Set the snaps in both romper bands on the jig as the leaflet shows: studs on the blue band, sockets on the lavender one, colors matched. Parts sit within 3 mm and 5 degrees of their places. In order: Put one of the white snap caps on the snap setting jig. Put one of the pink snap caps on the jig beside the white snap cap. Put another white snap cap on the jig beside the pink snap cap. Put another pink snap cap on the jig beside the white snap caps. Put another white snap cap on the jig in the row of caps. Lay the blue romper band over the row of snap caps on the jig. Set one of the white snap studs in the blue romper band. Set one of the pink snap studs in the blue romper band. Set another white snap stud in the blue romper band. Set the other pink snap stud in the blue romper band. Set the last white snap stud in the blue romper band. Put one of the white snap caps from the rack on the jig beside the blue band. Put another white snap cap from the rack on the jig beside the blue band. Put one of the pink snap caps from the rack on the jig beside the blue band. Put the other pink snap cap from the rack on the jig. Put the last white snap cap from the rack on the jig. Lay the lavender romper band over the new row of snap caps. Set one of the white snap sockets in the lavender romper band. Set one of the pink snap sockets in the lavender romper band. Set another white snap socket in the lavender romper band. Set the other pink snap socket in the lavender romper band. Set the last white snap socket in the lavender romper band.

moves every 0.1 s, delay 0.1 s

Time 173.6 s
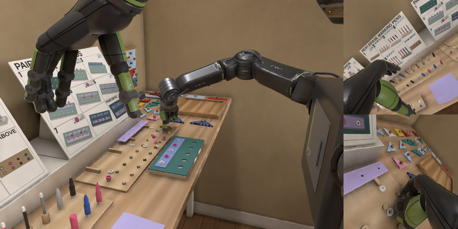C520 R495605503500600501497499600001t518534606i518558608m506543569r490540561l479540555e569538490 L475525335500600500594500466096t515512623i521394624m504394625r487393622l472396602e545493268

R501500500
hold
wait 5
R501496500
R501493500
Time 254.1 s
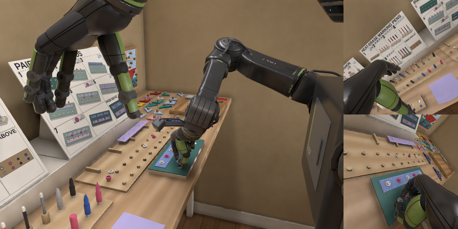C520 R508600425499600500469500595003t517534606i518558608m507544566r490541560l478540554e546526465 L475525335500600500594500466096t515512623i521394624m504394625r487393622l472396602e545493268

R502501500500499500500
hold
hold
hold
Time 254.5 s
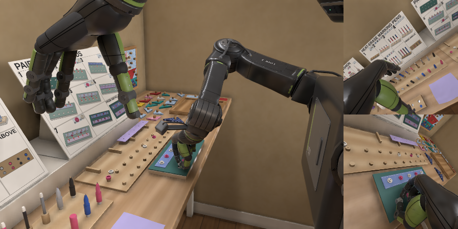C520 R508602424500600500467500594003t517534606i518558608m507544566r490541560l478540554e545526465 L475525335500600500594500466096t515512623i521394624m504394625r487393622l472396602e545493268

hold
hold
hold
R501499502
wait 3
R502500500
R502503499
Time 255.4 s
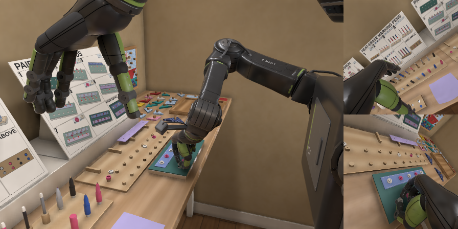C520 R508602425500600500467500594003t517534606i518558608m507544566r490541560l478540554e545527466 L475525335500600500594500466096t515512623i521394624m504394625r487393622l472396602e545493268

R502504499
R501503500
R501502500
hold
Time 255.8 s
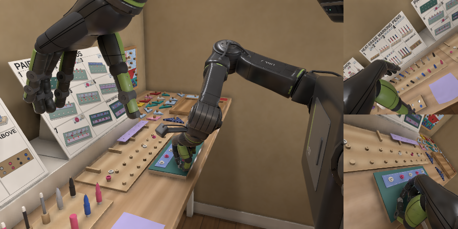C520 R508603424500600500467500594003t517534606i518558608m507544566r490541560l478540554e545527465 L475525335500600500594500466096t515512623i521394624m504394625r487393622l472396602e545493268

R501499501
hold
hold
hold
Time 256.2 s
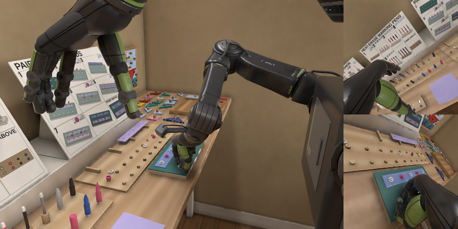C520 R508603424500600500467500594003t517534606i518558608m507544566r490541560l478540554e545528465 L475525335500600500594500466096t515512623i521394624m504394625r487393622l472396602e545493268

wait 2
Rt500501500
R502499500i500498499
Rt500499500i500501500
Rt500497500i500503500
Ri500504500
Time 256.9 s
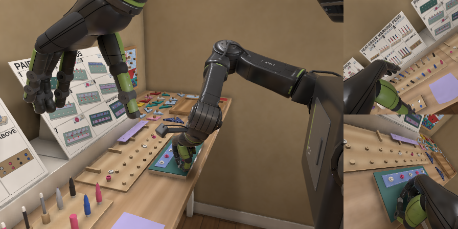C520 R508603424500600500467500594003t517533607i518558607m507544566r490541560l478540554e545528465 L475525335500600500594500466096t515512623i521394624m504394625r487393622l472396602e545493268

Ri499504500m500500502r500500502l500500502
Rm500499505r500500503l501499503
Rm500500505r500500503l501498503
R501499501m500499505r499500503l501499503
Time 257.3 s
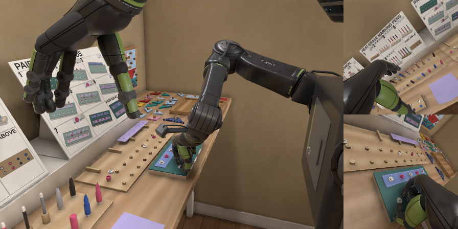C520 R508603424500600500467500594008t517530607i518563608m507544568r490541561l479540555e545528465 L475525335500600500594500466096t515512623i521394624m504394625r487393622l472396602e545493268

R501497501m500500502l500500502
R501494501m500500502r500500502
R501491501l500500501
R502491501r500499501l500500501
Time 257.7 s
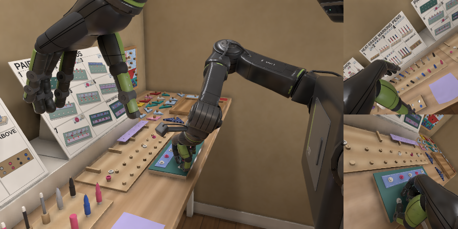C520 R508602424500600500467500594008t517530607i518563608m507543573r490541564l479539558e545527465 L475525335500600500594500466096t515512623i521394624m504394625r487393622l472396602e545493268

R502493501r500499501
Rm500500501
Rr500500501
hold
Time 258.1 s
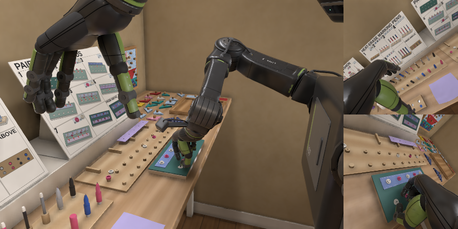C520 R508600425500600500467500594008t517530607i518563608m507544574r490540566l479539559e546526466 L475525335500600500594500466096t515512623i521394624m504394625r487393622l472396602e545493268

Rt500498500i500502500
R501494501t499487500i498514500
R501487502t497482509i497523513
R499484505500499500500t498477517i497532518
R496486509500497500500t499470515i500527513
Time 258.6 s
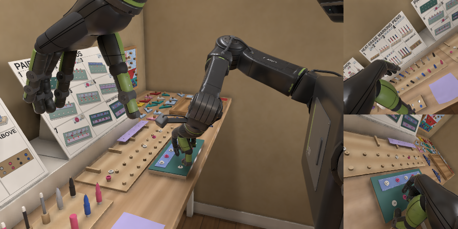C520 R508596425500600500466500594031t516516612i515582617m507544574r490540566l479539559e547524466 L475525335500600500594500466096t515512623i521394624m504394625r487393622l472396602e545493268

R494491513500495500500i501515503
R493496516500494500500t500485500i501506498
R490499523500491500500t500494499
R485499530500487501500i500503499
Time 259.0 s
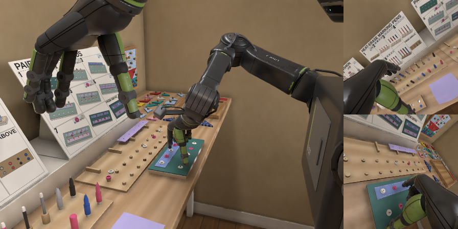C520 R505593431500600500459500591069t515490624i515603624m507544574r490540566l479539559e551522470 L475525335500600500594500466096t515512623i521394624m504394625r487393622l472396602e545493268

R483499535500485501500
R483499537500485500500
R483499537500485500500
R483499536500485501500
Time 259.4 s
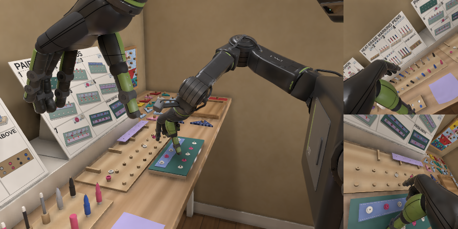C520 R497593446500600500440500580072t515487623i515606624m507544574r490540566l479539559e560524480 L475525335500600500594500466096t515512623i521394624m504394625r487393622l472396602e545493268

R484499534500485501500
R484498534500484501500
R483498535500484501500
R483499535500485501500
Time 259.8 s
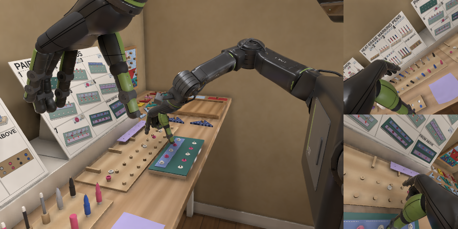C520 R489593462500600500423500564072t515487623i515606624m507544574r490540566l479539559e570528488 L475525335500600500594500466096t515512623i521394624m504394625r487393622l472396602e545493268

R484500535500485500500
R485500534500485500500
R484501534500486501500e505506504
R483503533500486501500
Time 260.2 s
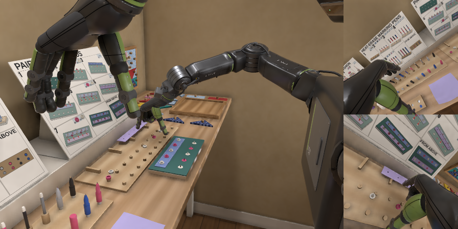C520 R482594477500600500410501545072t515487623i515606624m507544574r490540566l479539559e575532492 L475525335500600500594500466096t515512623i521394624m504394625r487393622l472396602e545493268

R487505526500490501500
R493506516500495501500
R498503507
R500500502
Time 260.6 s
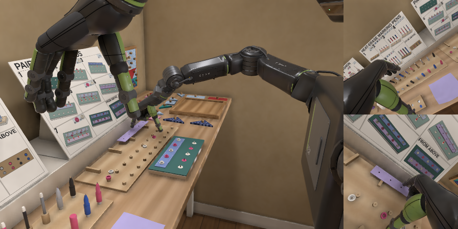C520 R477596487500600499406500533072t515487623i515606624m507544574r490540566l479539559e575535492 L475525335500600500594500466096t515512623i521394624m504394625r487393622l472396602e545493268

hold
hold
hold
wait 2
R501498498
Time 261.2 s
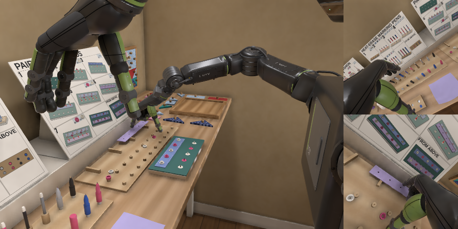C520 R477597487499600499406500533072t515487623i515606624m507544574r490540566l479539559e575535492 L475525335500600500594500466096t515512623i521394624m504394625r487393622l472396602e545493268

hold
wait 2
R500500500
R500502500
R500503500
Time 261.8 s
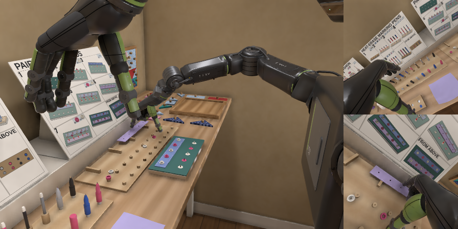C520 R477596487499600500406500533072t515487623i515606624m507544574r490540566l479539559e574535492 L475525335500600500594500466096t515512623i521394624m504394625r487393622l472396602e545493268

R501503500
R501502499
hold
hold
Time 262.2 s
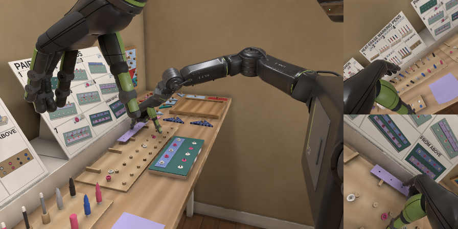C520 R476598487499600499406500533072t515487623i515606624m507544574r490540566l479539559e574536492 L475525335500600500594500466096t515512623i521394624m504394625r487393622l472396602e545493268

hold
R501500500
hold
R502500500
R504501499
R505500498
R505500499
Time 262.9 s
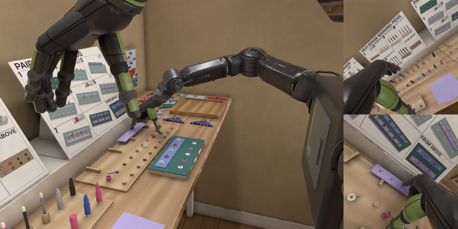C520 R477599487499600500406499533073t515487623i515607623m507544574r490540566l479539559e575536492 L475525335500600500594500466096t515512623i521394624m504394625r487393622l472396602e545493268

R504500499i501497501
R505500498
R505500498
R504500499i500496501
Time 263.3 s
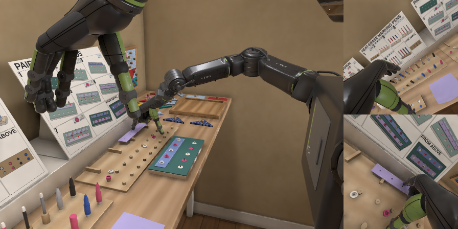C520 R478599486499600500406499533073t515487623i515607623m507544574r490540566l479539559e576536493 L475525335500600500594500466096t515512623i521394624m504394625r487393622l472396602e545493268

R503500499
hold
hold
Ri500496501
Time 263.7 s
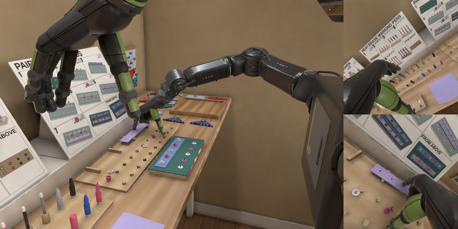C520 R479599486499600500406499533073t515487623i515607623m507544574r490540566l479539559e577536493 L475525335500600500594500466096t515512623i521394624m504394625r487393622l472396602e545493268

hold
Ri500495501
Ri500495502
Ri500493502
Ri500491503
Ri501490503
Ri501490503
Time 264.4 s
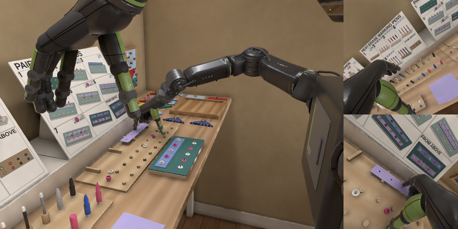C520 R479598486499600500406499533071t515487623i515603624m507544574r490540566l479539559e577536493 L475525335500600500594500466096t515512623i521394624m504394625r487393622l472396602e545493268

Ri501490502
Ri501491502
Ri500492502
Ri500492502
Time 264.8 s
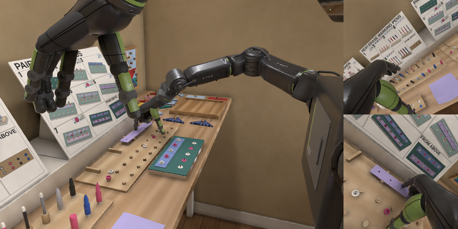C520 R479598486498600500406498533069t515487623i515600625m507544574r490540566l479539559e577536493 L475525335500600500594500466096t515512623i521394624m504394625r487393622l472396602e545493268

Ri500492502
hold
hold
hold
Ri501493501
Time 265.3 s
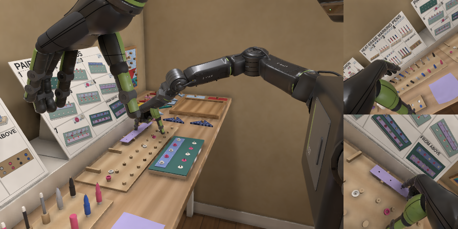C520 R479598486498600500406498533068t515488623i515599626m507544574r490540566l479539559e577536493 L475525335500600500594500466096t515512623i521394624m504394625r487393622l472396602e545493268

Ri501494501
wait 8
Ri500493501
hold
hold
Ri500492502
hold
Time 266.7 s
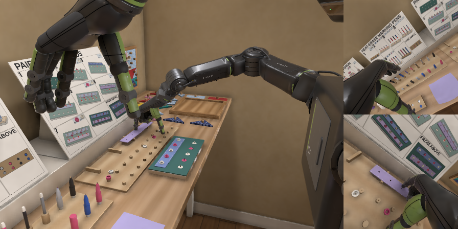C520 R479598486498600500406498533069t515488623i515599625m507544574r490540566l479539559e577536493 L475525335500600500594500466096t515512623i521394624m504394625r487393622l472396602e545493268

hold
hold
Ri501493501
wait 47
Ri500493501
hold
hold
Ri500493502
hold
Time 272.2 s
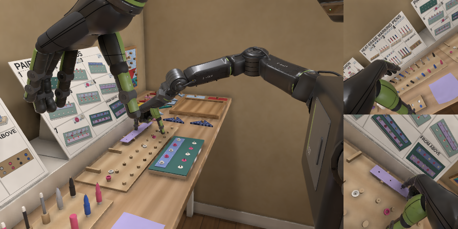C520 R479598486498600500406498533068t515488623i515598625m507544574r490540566l479539559e577536493 L475525335500600500594500466096t515512623i521394624m504394625r487393622l472396602e545493268

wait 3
Ri501495501
hold
Ri501496500
hold
Ri500496501
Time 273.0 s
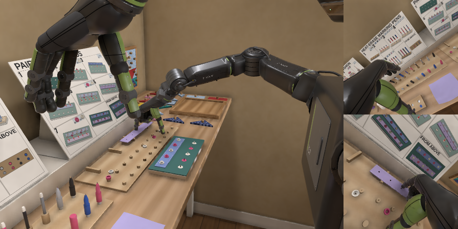C520 R479598486498600500406498533068t515488623i515598626m507544574r490540566l479539559e577536493 L475525335500600500594500466096t515512623i521394624m504394625r487393622l472396602e545493268

hold
Ri500495501
hold
hold
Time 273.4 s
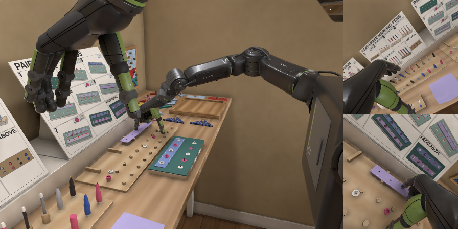C520 R479598486498600500406498533068t515488623i515598626m507544574r490540566l479539559e577536493 L475525335500600500594500466096t515512623i521394624m504394625r487393622l472396602e545493268

hold
Ri501494501
hold
Ri501493502
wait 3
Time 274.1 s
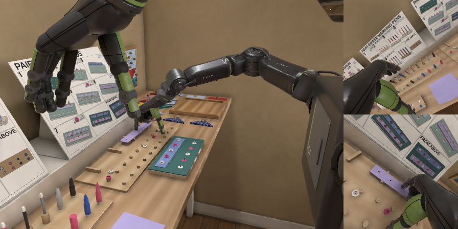C520 R479598486498600500406498533068t515488623i516598626m507544574r490540566l479539559e577536493 L475525335500600500594500466096t515512623i521394624m504394625r487393622l472396602e545493268

hold
Ri500494501
Ri500495501
hold
hold
Ri501496501
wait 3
Ri500496500
Ri500497500
hold
hold
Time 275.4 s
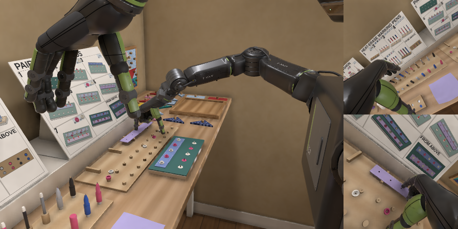C520 R479598486498600500406498533068t515488623i516598625m507544574r490540566l479539559e577536493 L475525335500600500594500466096t515512623i521394624m504394625r487393622l472396602e545493268

Ri501496501
Ri501495501
hold
Ri500494502
Ri500493502
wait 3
Ri501495501
hold
hold
Ri501496501
R503503500
R504503499
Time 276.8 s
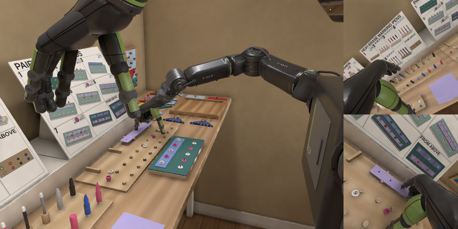C520 R479598486498600500406498533068t515488623i516598626m507544574r490540566l479539559e577536493 L475525335500600500594500466096t515512623i521394624m504394625r487393622l472396602e545493268

R505502499
R506502498i500496501
R507502498
R506502498
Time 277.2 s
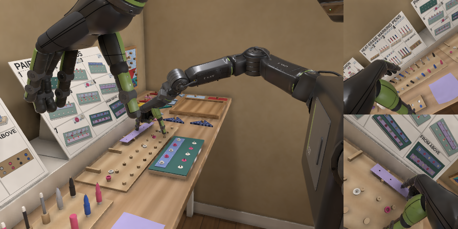C520 R480598485498600500406498533068t515488623i516598626m507544574r490540566l479539559e578536494 L475525335500600500594500466096t515512623i521394624m504394625r487393622l472396602e545493268

R504502499
hold
Ri500496500
hold
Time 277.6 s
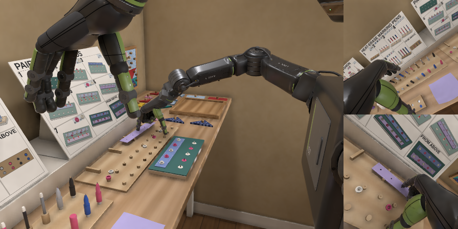C520 R481598485498600500406498533069t515488623i516600625m507544574r490540566l479539559e579536494 L475525335500600500594500466096t515512623i521394624m504394625r487393622l472396602e545493268

hold
hold
Ri500493502
Ri500492502
Ri500491502
Ri500490502
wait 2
Ri500492502
hold
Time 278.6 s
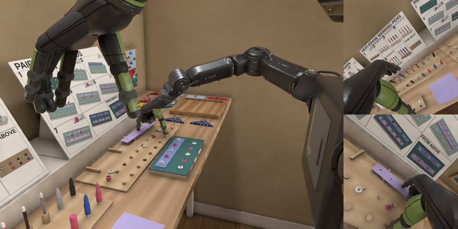C520 R481598485498600500406498533068t515488623i515598625m507544574r490540566l479539559e579536494 L475525335500600500594500466096t515512623i521394624m504394625r487393622l472396602e545493268

hold
hold
hold
hold
Ri500493501
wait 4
Ri501493501
hold
hold
Ri501493502
hold
hold
hold
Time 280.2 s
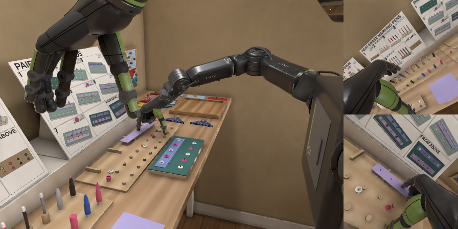C520 R481598485498600500406498533068t515488623i515598626m507544574r490540566l479539559e579536494 L475525335500600500594500466096t515512623i521394624m504394625r487393622l472396602e545493268

hold
Ri500494501
hold
hold
Ri501495501
hold
hold
hold
Ri500495501
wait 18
Ri501494501
hold
hold
hold
R504502499
R505502498
R505502498i500493501
R505502498i500493502
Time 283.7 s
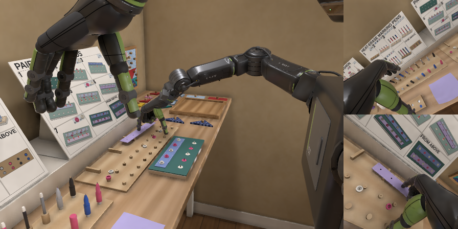C520 R482598485498600500406498533068t515488623i516599625m507544574r490540566l479539559e579536494 L475525335500600500594500466096t515512623i521394624m504394625r487393622l472396602e545493268

R505502499
R505503499
hold
Ri500493501
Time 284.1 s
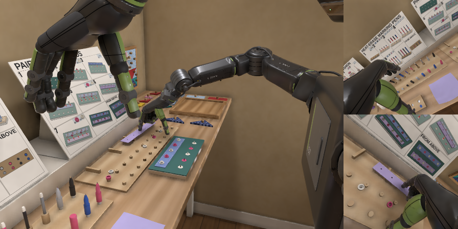C520 R483598484498600500406498533068t515488623i516599626m507544574r490540566l479539559e580536495 L475525335500600500594500466096t515512623i521394624m504394625r487393622l472396602e545493268

Ri500493501
Ri500494501
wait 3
Ri500493501
hold
hold
Ri500492502
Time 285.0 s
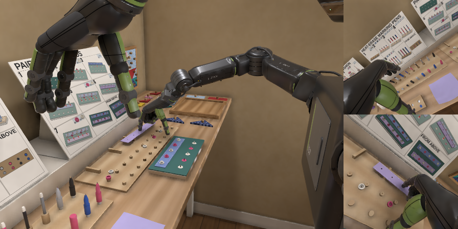C520 R483598484498600500406498533069t515488623i515600625m507544574r490540566l479539559e581536495 L475525335500600500594500466096t515512623i521394624m504394625r487393622l472396602e545493268

hold
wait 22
R502502500
R502500500i501492501
R502497500
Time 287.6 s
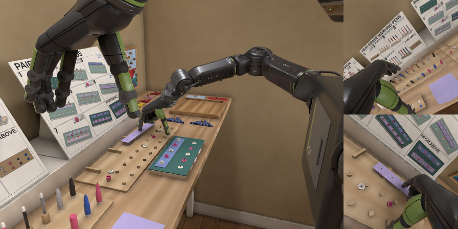C520 R483598484498600500406498533069t515488623i515599626m507544574r490540566l479539559e581536495 L475525335500600500594500466096t515512623i521394624m504394625r487393622l472396602e545493268

R498496499i501494501
R493496497
R489497495
R486498495i499510498
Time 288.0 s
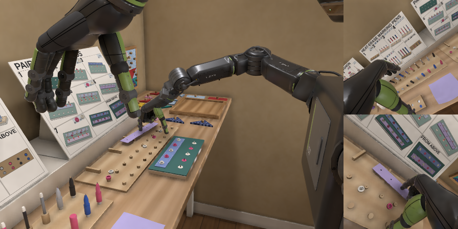C520 R482597484499600500406500533065t515488623i516592627m507544574r490540566l479539559e579535494 L475525335500600500594500466096t515512623i521394624m504394625r487393622l472396602e545493268

R487499495i499513497
R490500496i499512497
R495500498
hold
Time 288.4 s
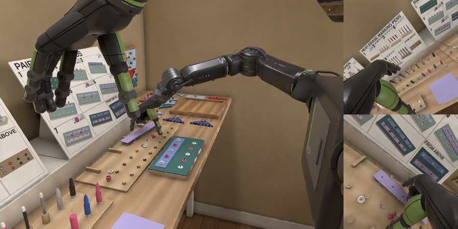C520 R476597482500600499406500533071t515488623i515604624m507544574r490540566l479539559e573535492 L475525335500600500594500466096t515512623i521394624m504394625r487393622l472396602e545493268

hold
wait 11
R500499500
hold
R501499500
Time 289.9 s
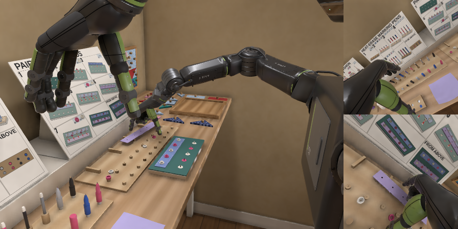C520 R476597482499600499406500533072t515488623i515605624m507544574r490540566l479539559e573535492 L475525335500600500594500466096t515512623i521394624m504394625r487393622l472396602e545493268

hold
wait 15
R500495500t500515502i500484501
R500492501t500517499i500482497
R499493502500502500500t500516497i500485495
